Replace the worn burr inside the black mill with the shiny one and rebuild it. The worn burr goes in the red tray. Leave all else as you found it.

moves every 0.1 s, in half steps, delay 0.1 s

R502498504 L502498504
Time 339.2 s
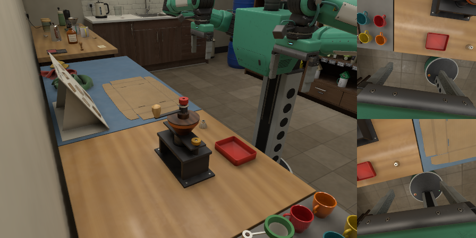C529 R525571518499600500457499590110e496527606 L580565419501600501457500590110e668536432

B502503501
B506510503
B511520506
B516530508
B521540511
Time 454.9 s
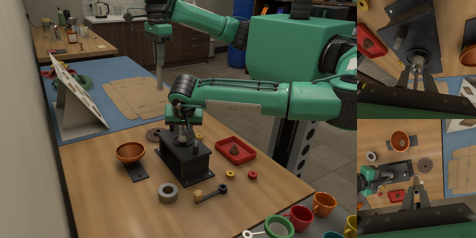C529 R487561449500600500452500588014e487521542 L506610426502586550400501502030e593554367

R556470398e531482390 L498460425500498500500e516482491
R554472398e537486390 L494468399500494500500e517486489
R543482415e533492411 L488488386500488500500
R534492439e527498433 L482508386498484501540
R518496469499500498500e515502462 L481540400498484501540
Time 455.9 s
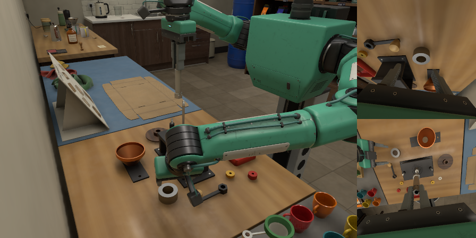C529 R501555423500600500452500588014e496517515 L498625376490586549402500479074e595562366

L496526480498494501500
L498508496
L501498502
hold
hold
hold
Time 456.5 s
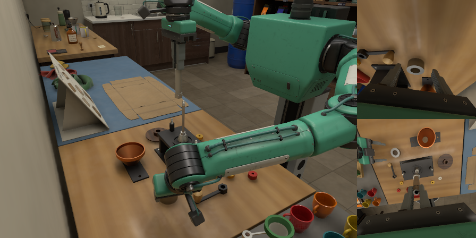C529 R501555423500600500452500588014e496517515 L498629372488587548403500476074e594565367

L500496504
R500498504 L500496506
hold
hold
hold
R520506513501500502500
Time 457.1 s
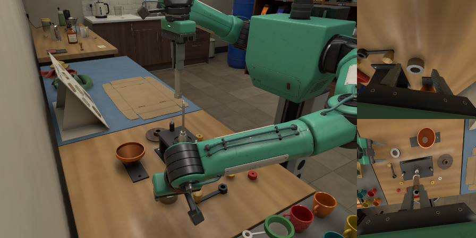C529 R500555423500600500452500588014e496517516 L497628373488587548403500476074e594564367

R536516520
R528520517499498503500
R509518507
R501518502
R501516502
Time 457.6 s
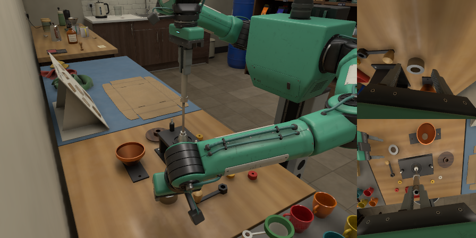C529 R505561425499600500451499587014e494519518 L497628373488587548403500476074e594565367

R502510504
R502506504
R502508504
R502510504
hold
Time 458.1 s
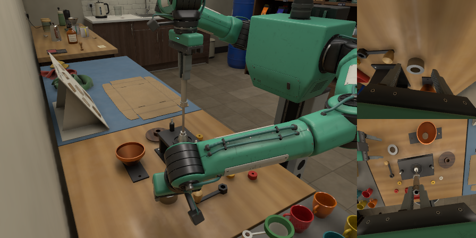C529 R505564425499600500451499587014e494520518 L497628373488587548403500476074e594565367

hold
hold
R503522503
R503550503
R501570502
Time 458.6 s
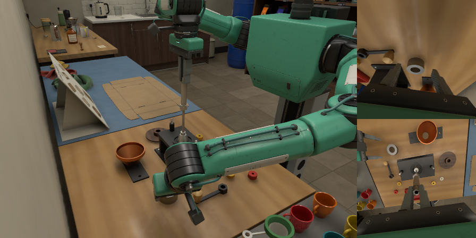C529 R506570425498600500451499587014e492523518 L497628373488587548403500476074e594565367

R501578502e490536496
R502574504500502500500
R502556504
R503534503
R503516503
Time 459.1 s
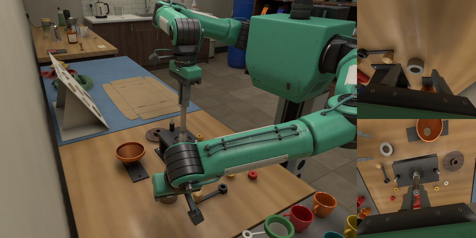C529 R505587425498600500452499587014e490531518 L497628373488587548403500476074e594565367

R503508503
R503506503
R503508503
hold
hold
R503504503
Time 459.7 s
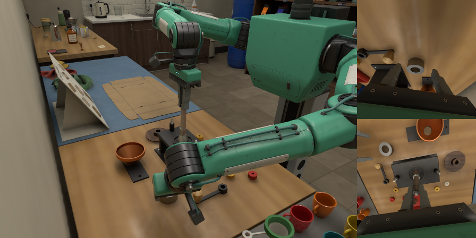C529 R505588425498600500452499587014e490531518 L497628373488587548403500476074e594565367

R503502503
R503500503498496501500
R503500503499492498500
R503502503501498497500
R503502503501506497500
R503498503502508499500
R503496503503508501500
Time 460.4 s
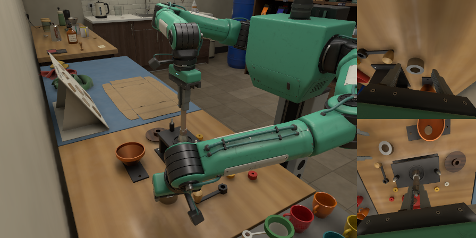C529 R505589425499600500452499588014e490532518 L497628373488587548403500476074e594565367

R503498503501502502500
R503500503498494501500
hold
R503500503
hold
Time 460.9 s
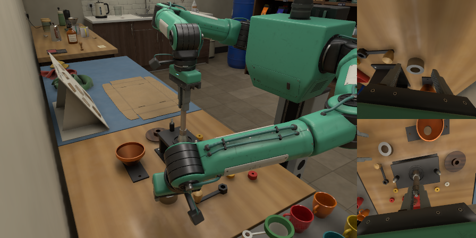C529 R505589425498600500451499587014e490532518 L497628373488587548403500476074e594564367

hold
R503500503 L495514530
R503502503 L489532558e484516513
R503502503 L486544566e477520518
R503502503499500498517 L488544555e480524519
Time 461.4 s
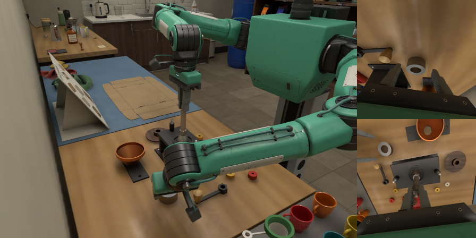C529 R505590425498600500451499587014e490532518 L496633380488587548403500476074e593567368

L495530535e484522515
R503500503500500500500 L499514513500500500460e487516512
R501498502 L502500504500500500460e492506507
L503498503500500500460e491504506
L501498502500500500490e494502507
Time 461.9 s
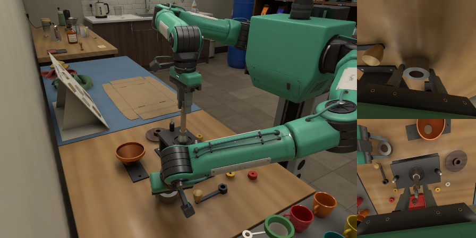C529 R505591425499600500451499587031e490533518 L494639386488587548403500476056e591569369

R501492502 L501498502500500500490
R501468502 L501498502500500500490
R496444502 L501492502
R479440502 L504466505500502500500
R458454502 L504432509500506500500
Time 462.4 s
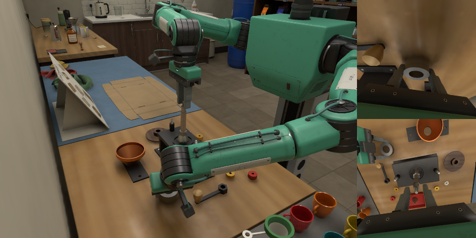C529 R504583425499600500451499587031e491529518 L494639386489587548403500476056e592568369

R435496500e499504498 L507398517501508502500
R418542501500500500540 L509378529500510500500
R418574501500500500540 L513376542500512500500e502438495
R422592499500502500540 L516382556500512500500e504436498
R426598498498502501540 L520384561500512500500e503442501
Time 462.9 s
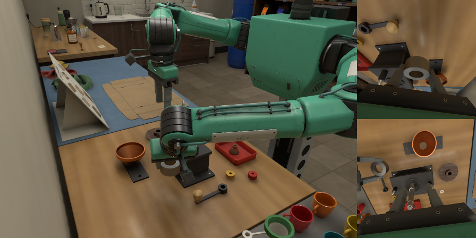C529 R485591424500600501452499587069e489536518 L496610394492587549401500485056e594552366

R426596500498500501533 L522386565502512499500e496450506
R426596500 L521386567502510499500e493452509
R428596499500500500500 L522390571500510500500e492452512
R439580499 L524406576500512500500e493456514
R457558500 L524428581502512499500e489468515
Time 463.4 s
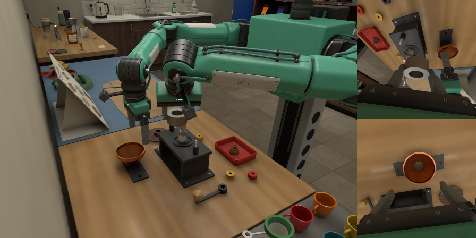C529 R464617424500600501452499588110e489552513 L502581411497587549400500495056e595538368

R478530500 L523456579502510499500e488480513
R494508502 L521484567500506500500
L515496542
L508498519
hold
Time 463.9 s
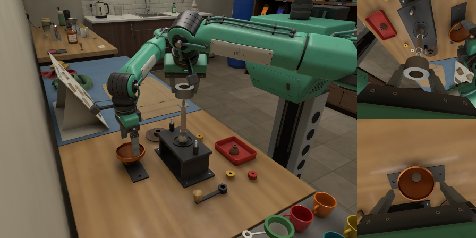C529 R460623424500600501452499588110e489554512 L506574428501587550400500501056e594535369

hold
hold
hold
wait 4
R503496501 L502528499
L499562498
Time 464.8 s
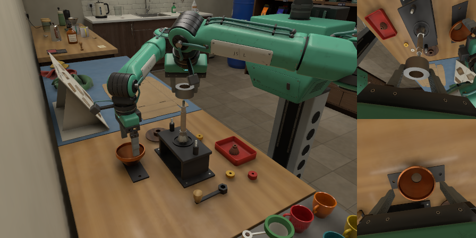C529 R460623423500600500452499588110e489554512 L506575427500587550400500501056e594536369

L500586500
L500596500e492548497
L501600502500500500500e489546500
L503598503e489552500
L503588503500500500500e491550504
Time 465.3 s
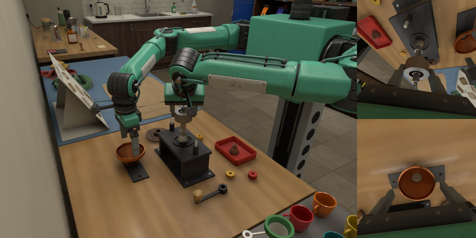C529 R460623423500600500452499588110e489554512 L506600427501587550400500501056e593549367

L503572501e493542503
L503544501e493528505
L501516502e493512503
L503512501e493510503
L501508502
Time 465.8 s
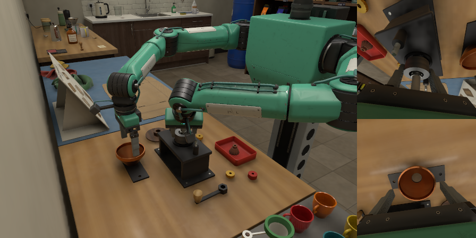C529 R460623423500600501452499588110e489554512 L506615427501587550400501501056e592555368

L503504501
hold
L503498501
hold
R503502503 L503500501500502500518
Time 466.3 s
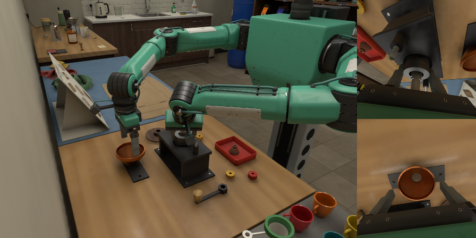C529 R460623423500600500452499588110e489554512 L506616427501587550400500501056e592555368

R501516502
R501530502
R501536502
R503534503 L502494499
R503522503 L501474480
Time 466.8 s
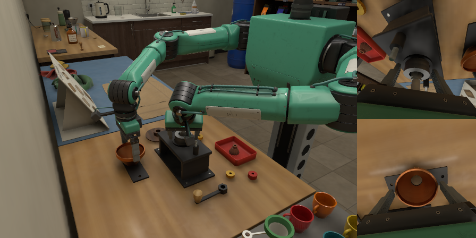C529 R460630423500600501452499588110e490558511 L506616427501587550400500502074e592556368

R503508501498500501460 L502454458500498500500
R503502501498500501460 L508442441497496499500
R503498501500500500460 L520442438491494499500
R503498503499500498490 L552460453480484499500e550454473
R503494503500500500490 L586482472469472498468e576444465
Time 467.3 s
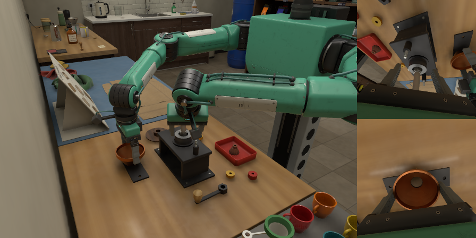C529 R460632423500600500452500588101e490559511 L511604413499590543400501495074e602547362

R505466502500500500490 L612496483464466495500e584444468
R512430502 L621508485463466493500e581448476
R527394502 L615536486462466492500
R545374505 L599568488463466489500
R552370505 L566596493471472488500
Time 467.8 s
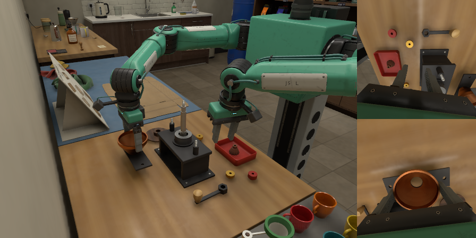C529 R466613424500600500452500588101e488549515 L541612408496600509407500464042e621536356

R555374503 L533610495481482490500
R554378504 L513600499e467538505
R555374503 L504576500
R558372505 L503540503
R564378504e519438494
